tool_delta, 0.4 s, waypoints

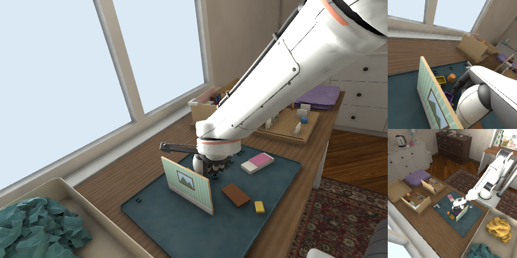R -37 459 492, -20 98 2, 11 0 99, 26, tips 22 34 176, 22 101 178, 9 61 93, -14 58 83, -30 58 75. Base. Camera 486, -7 47 88, 99 14 0

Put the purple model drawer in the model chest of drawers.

R472535470499500505486t501509498i501491498m500502497r500502496l500501498
